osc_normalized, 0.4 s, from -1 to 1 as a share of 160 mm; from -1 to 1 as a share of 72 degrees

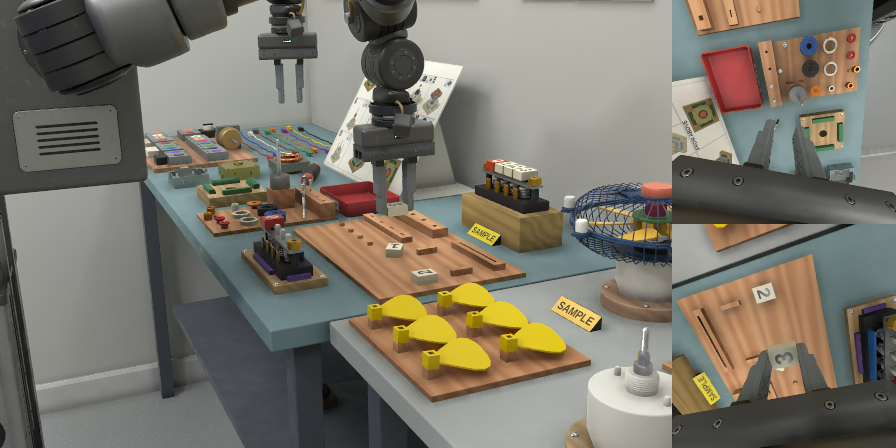R 494 -86 960, 1 0 -100, -100 -1 -1, 31. L 450 350 1074, 0 0 -100, -95 31 0, 24. Base. Camera 69 -1175 1274, 28 92 -28, 95 -30 -3

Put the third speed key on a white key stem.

[-0.604, 0.124, -0.013, -0.002, -0.001, 0.022, 1.00, 0.000, 0.000, 0.000, 0.000, 0.000, 0.000, 0.57, 0.000, 0.000, 0.000]
